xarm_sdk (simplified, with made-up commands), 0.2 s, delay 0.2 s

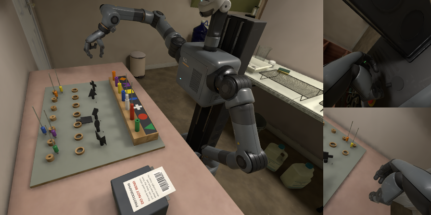R 529 -367 951, -1 0 -100, 99 -11 -1, 35, tips 17 21 124, 26 73 125, 6 72 125, -13 40 67. L 39 125 319, 20 -7 -98, 4 100 -7, 12, tips 17 -27 108, 26 -66 109, 6 -44 75, -13 -40 66. Base. Camera 621 606 1315, -40 -69 -60, -90 43 10
right.set_servo_cartesian([528.6, -367.1, 950.7, -179.7, 0.0, 83.8])
right.set_gripper_position(307)
right.move_thumb(16.7, 21.3, 123.8)
right.move_index(25.9, 72.7, 124.6)
right.move_middle(5.6, 72.3, 125.1)
right.move_ring(-13.1, 40.0, 66.9)
left.set_servo_cartesian([39.0, 124.5, 318.7, -176.1, 11.4, 178.6])
left.set_gripper_position(104)
left.move_thumb(17.4, -26.9, 108.0)
left.move_index(25.7, -66.0, 109.2)
left.move_middle(5.6, -44.2, 74.8)
left.move_ring(-13.1, -40.3, 66.3)
base.move(0.0, 0.0, 0.0)

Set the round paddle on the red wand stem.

right.set_servo_cartesian([528.7, -367.1, 926.0, -179.8, 0.0, 83.8])
right.set_gripper_position(306)
right.move_thumb(16.8, 21.4, 123.9)
right.move_index(25.6, 72.8, 124.6)
right.move_middle(5.6, 72.4, 125.1)
right.move_ring(-13.2, 40.0, 66.4)
left.set_servo_cartesian([38.9, 125.3, 294.4, -176.1, 11.4, 178.6])
left.set_gripper_position(108)
left.move_thumb(17.5, -26.9, 108.0)
left.move_index(25.8, -65.9, 109.3)
left.move_middle(5.6, -44.3, 74.3)
left.move_ring(-13.5, -40.3, 66.4)
